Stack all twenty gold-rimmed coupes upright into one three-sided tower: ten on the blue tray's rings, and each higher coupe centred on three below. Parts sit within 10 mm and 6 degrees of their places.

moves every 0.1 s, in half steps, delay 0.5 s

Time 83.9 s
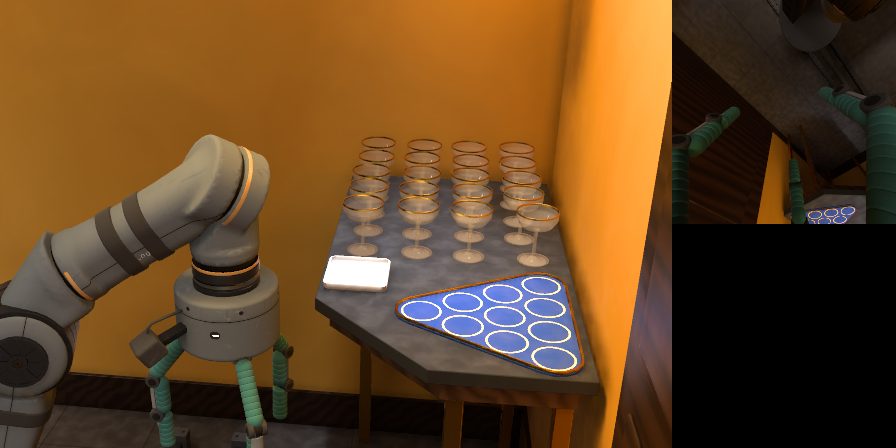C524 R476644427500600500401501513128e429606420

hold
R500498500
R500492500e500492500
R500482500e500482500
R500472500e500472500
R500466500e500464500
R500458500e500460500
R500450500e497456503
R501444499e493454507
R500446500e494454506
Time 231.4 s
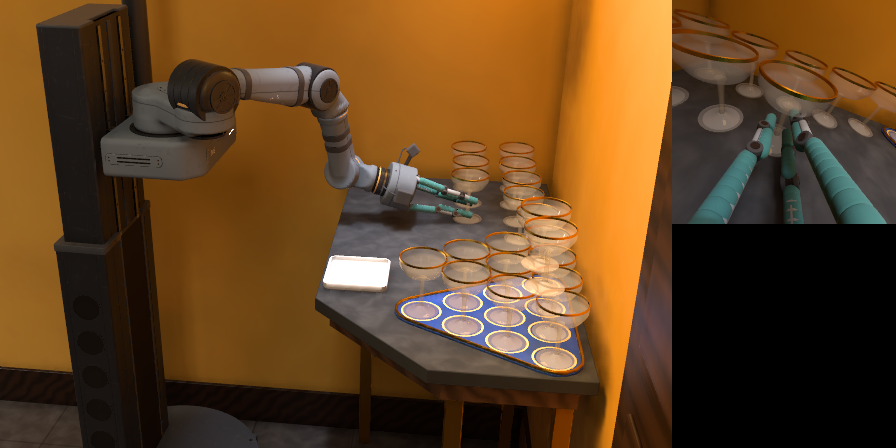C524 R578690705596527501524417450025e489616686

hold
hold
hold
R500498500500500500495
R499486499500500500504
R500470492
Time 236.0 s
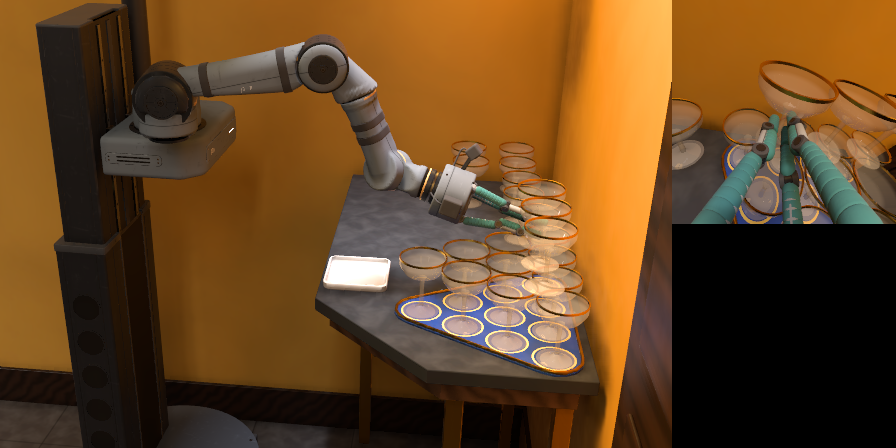C524 R595661610593527476511417446015e495590628

R483496506
R465492510
R441486517
R425484524
R425488547500498500500
R435494568500494500500
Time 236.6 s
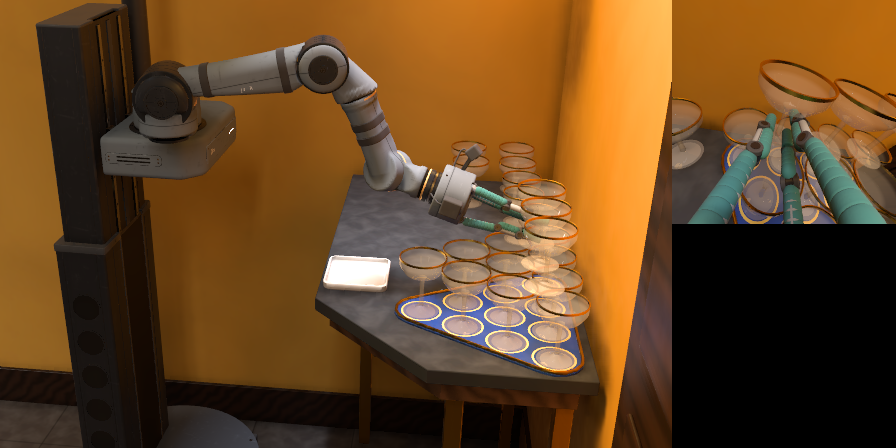C524 R594661610593527476510417446025e494590628

R450502589500492500500
R462512600500490500500
R472518607500490500500
R476522606500490500500
R480522607500490500500
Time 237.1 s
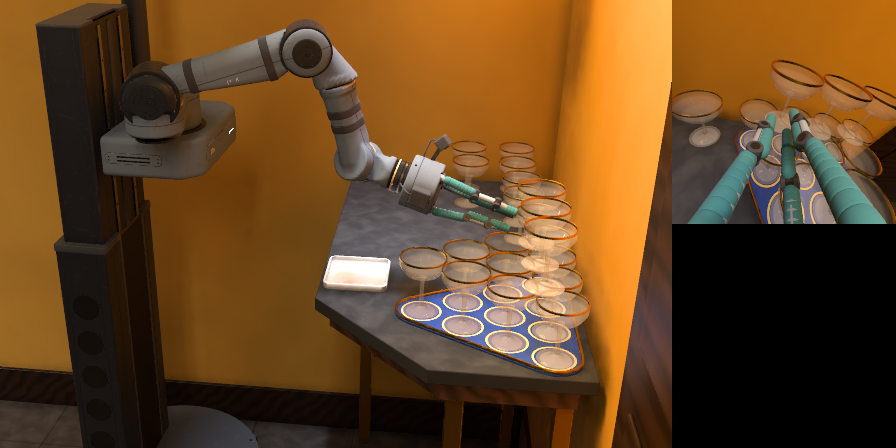C524 R576657621594527478512417446025e485583634

R483522607500488500500
R484524609500488500500
R484524606500488500500
R486524607500488500500
R486524607500490500500
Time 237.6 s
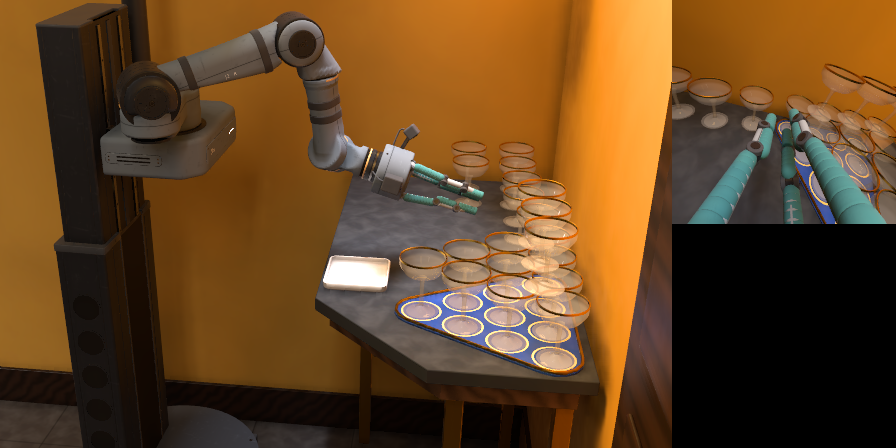C524 R568661646595528486516417447025e482585652

R486524607499490501500
R484524609499488501500
R486524607500488500500
R484524606500488500500
R484524606500488500500
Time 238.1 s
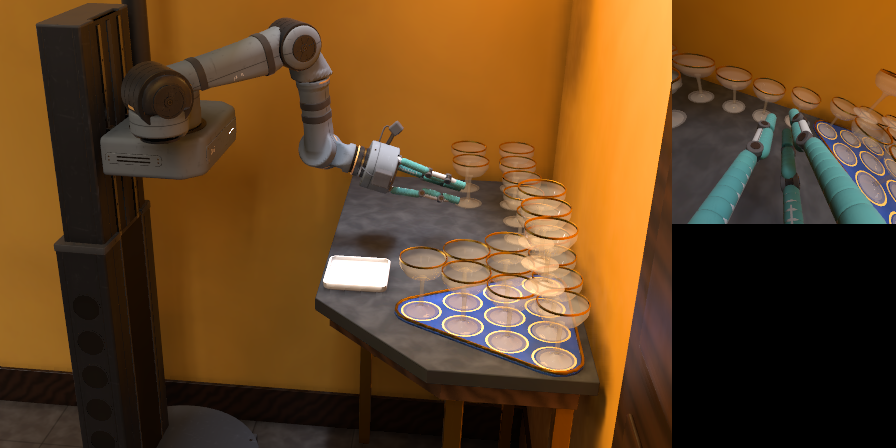C524 R564668675596527496522417449025e479592670

R486522602500488500500e496528555
R489520585500490500500e496522544
R491516571500492500500
R493510549501494501500
R494506534
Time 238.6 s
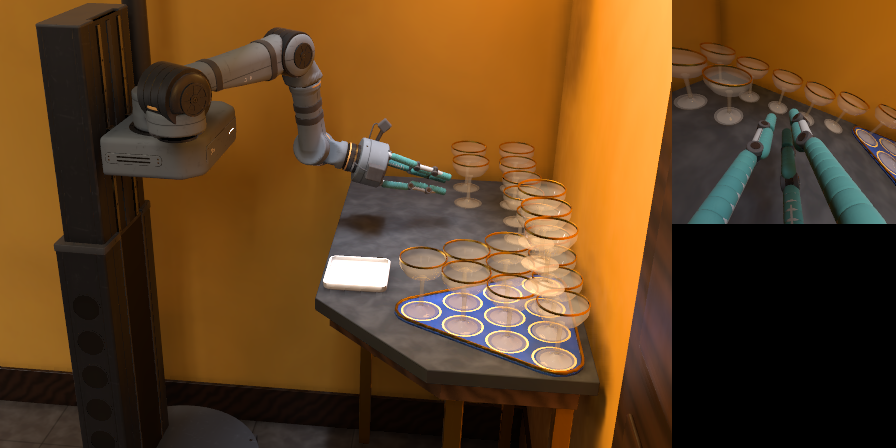C524 R560674704596527506527417452025e475600686

R499504516500498500500
hold
R500500500
hold
R501500501
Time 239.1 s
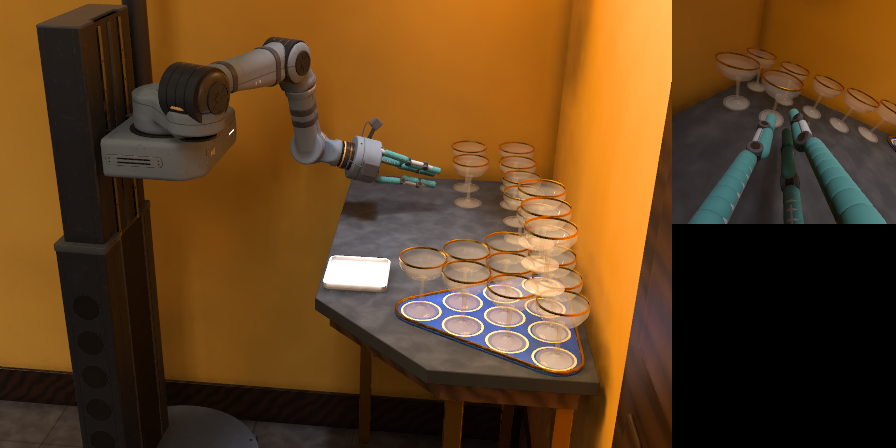C524 R557679724595528513530417453025e474605694

R511506500
R524512501
R541520504
R552526507
R558528507
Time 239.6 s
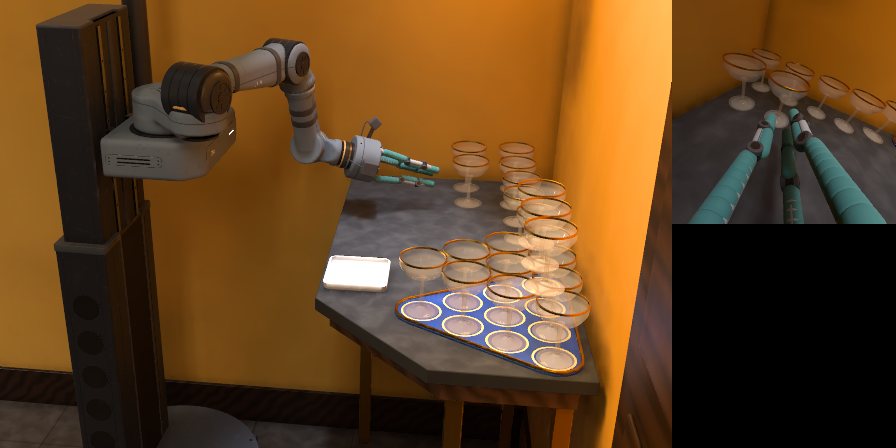C524 R557679725595527513530417454025e474605695

R555528507
R549522507
R542518506
R537514506
R530510504
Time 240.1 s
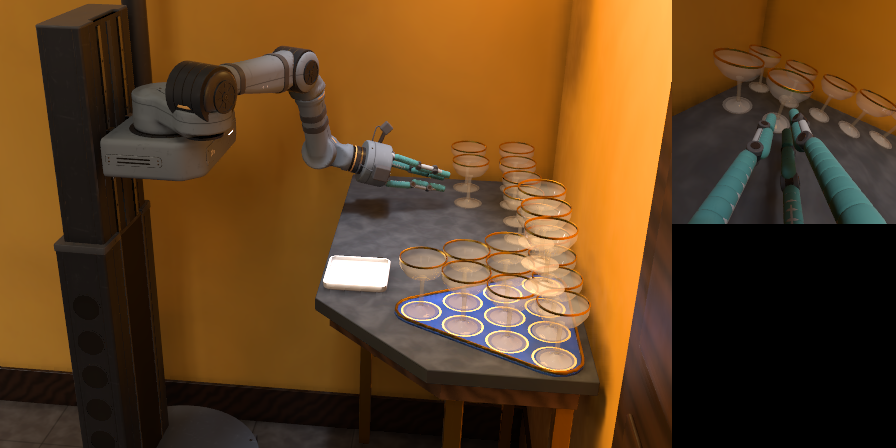C524 R567684726595527513530417454025e482613694

R521506504
R513504501
R506502500
hold
hold
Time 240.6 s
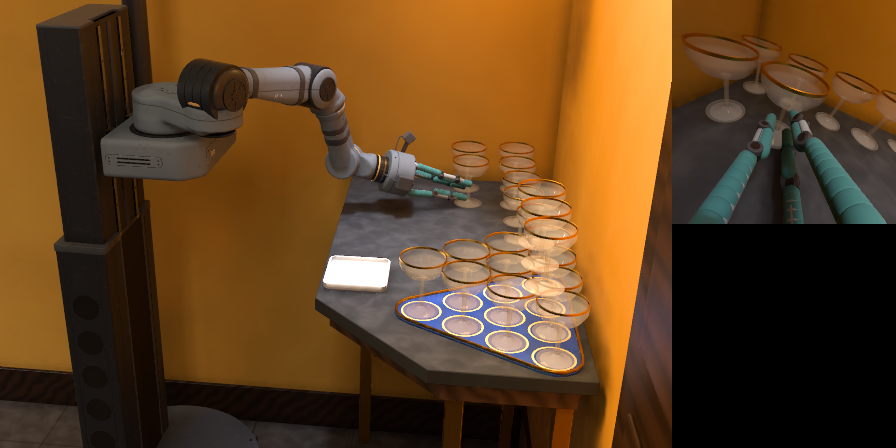C524 R579689728595527513530417454025e489619694

hold
R500498500500500500485
hold
R500500500
hold
hold
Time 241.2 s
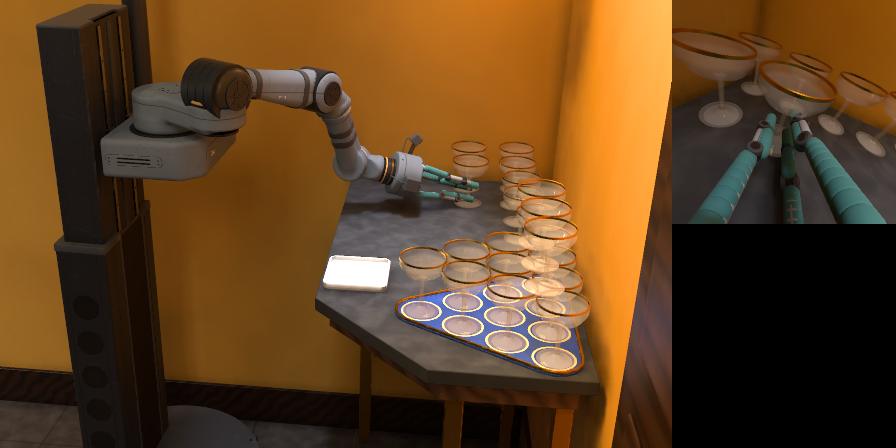C524 R581690728595527513530417454025e490620694

hold
R500494497
R500480494
R499462479500502500500
R493454450500506500500
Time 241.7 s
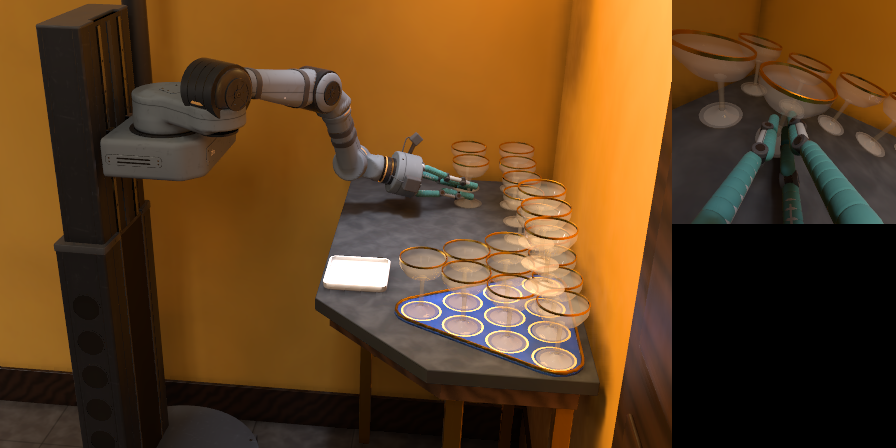C524 R581689728595527513530417454015e490620694

R489452424500508500500
R486454407501510499500
R486458398501512499500
R486462395500512500500
R486464395499512499500
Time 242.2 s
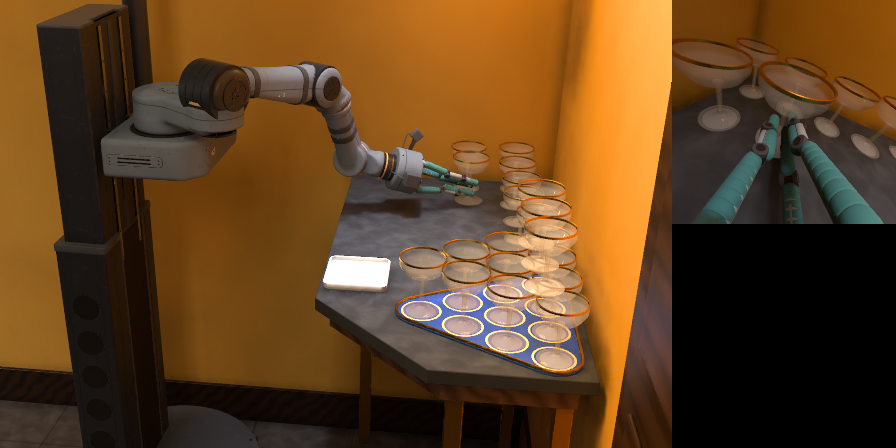C524 R581684725595528512530417454015e489613691

R486464393499512499500
R486466393500512500500
R486466393501512499500
R485468394500512497500
R485470394499512499500
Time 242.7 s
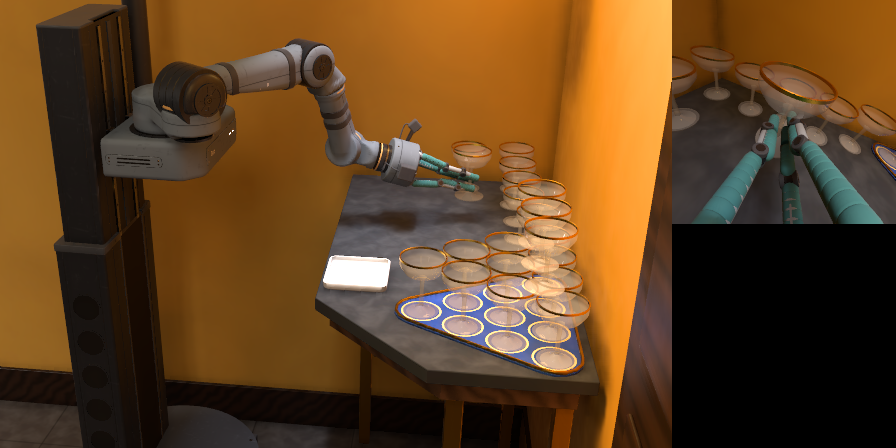C524 R577673699596528504526417451015e485599677

R485468394500512500500
R485470391500512500500
R485472391500512500500
R485472391500512500500
R486472393500512500500
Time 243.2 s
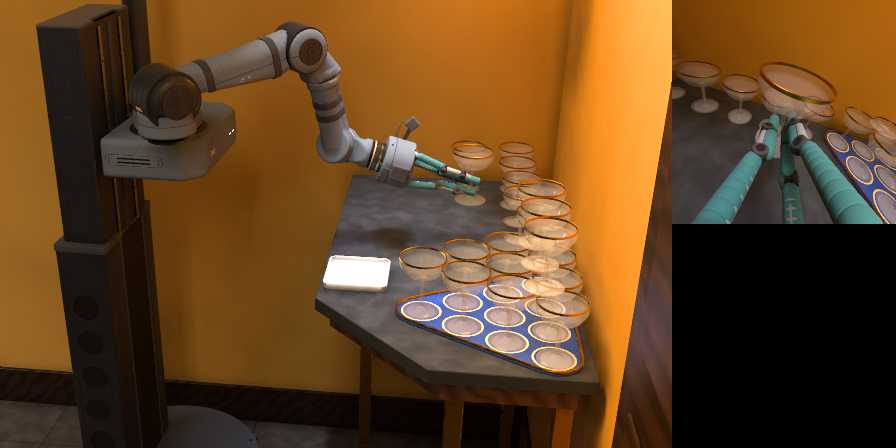C524 R572664670596527494520417448015e482589662

R485476391500512500500e493472439
R486480393500512500500
R487484391499512499500
R490486388499512499500
R494490387501512499500
